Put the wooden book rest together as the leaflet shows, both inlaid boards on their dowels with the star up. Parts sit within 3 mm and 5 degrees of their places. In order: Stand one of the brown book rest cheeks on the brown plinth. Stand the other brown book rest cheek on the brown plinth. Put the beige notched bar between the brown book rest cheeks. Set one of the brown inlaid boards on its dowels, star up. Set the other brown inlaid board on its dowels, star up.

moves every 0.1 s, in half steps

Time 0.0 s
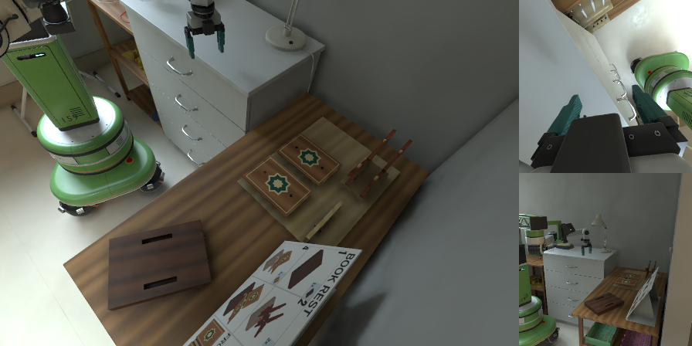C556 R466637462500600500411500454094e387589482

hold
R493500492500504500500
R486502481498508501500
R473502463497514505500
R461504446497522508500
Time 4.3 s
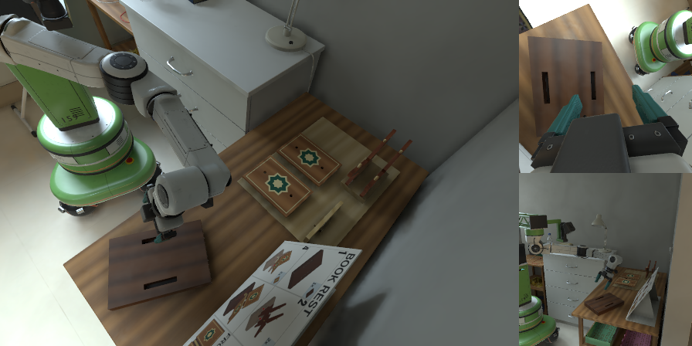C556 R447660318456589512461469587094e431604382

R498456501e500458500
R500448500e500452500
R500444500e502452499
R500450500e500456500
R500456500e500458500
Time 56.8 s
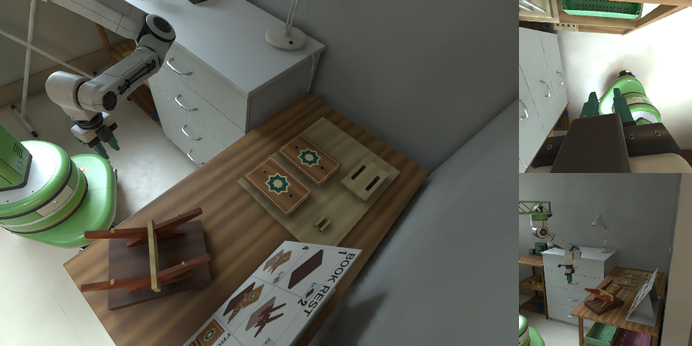C556 R400671376501600500450500413030e429620453

R500540500e501544498
R500534500e501542498
R500522500e503530497
R498510500
hold
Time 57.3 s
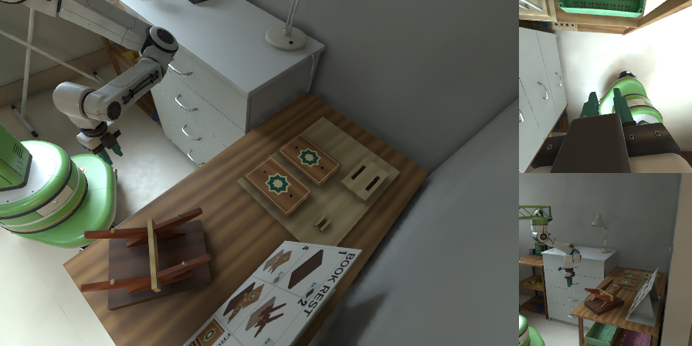C556 R400678376501600500450500413030e430628452

hold
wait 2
E498499
E482488
E452468
E420445
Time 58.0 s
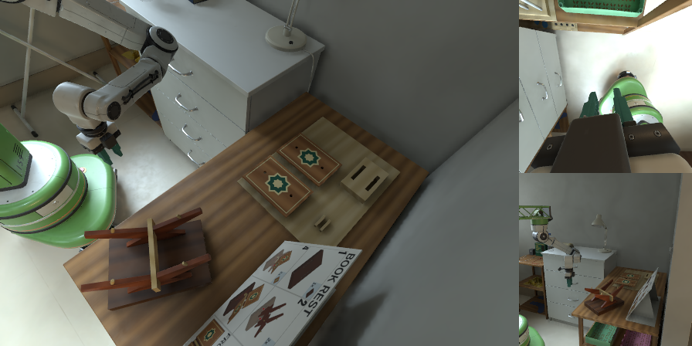C556 R400678376501600500450500413030e430628452

E399430
E395428
E411439
E442461
hold
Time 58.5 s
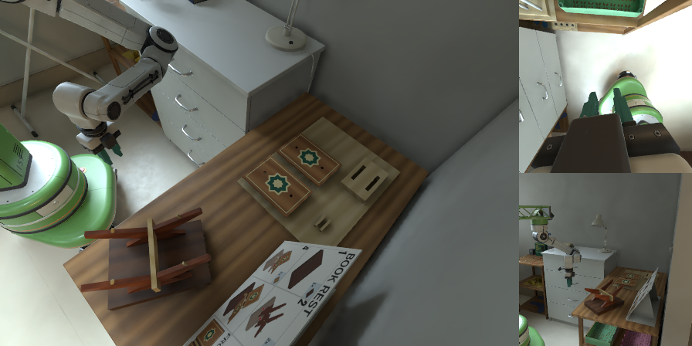C556 R400678376501600500450500413030e430628452

hold
hold
hold
hold
hold
R511500499496498499536
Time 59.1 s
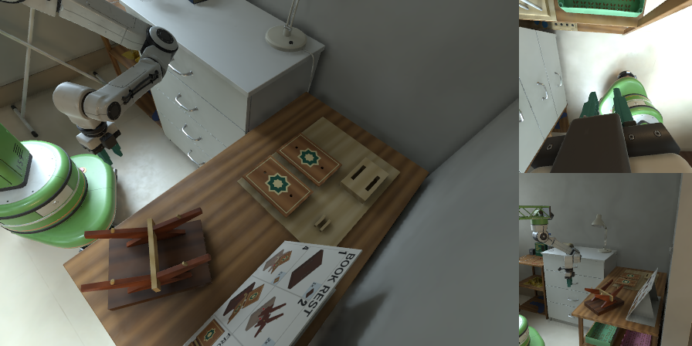C556 R400678376501600499450500413030e430628452

R524498500490494499500
R540498503483488498500
R553500504477484496500
R563500505473482497500
R571498504470480498500e461502583
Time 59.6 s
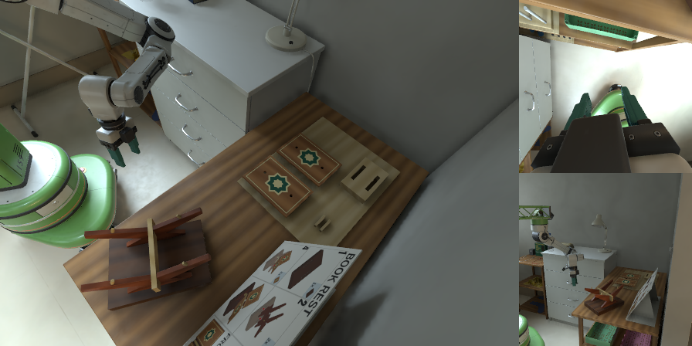C556 R413678376504598481462484409061e425629467

R575498505469480496500e455502578
R577498506468480494500e451508571
R576496508467480495500
R576496508467478495500
R575496505469478496500
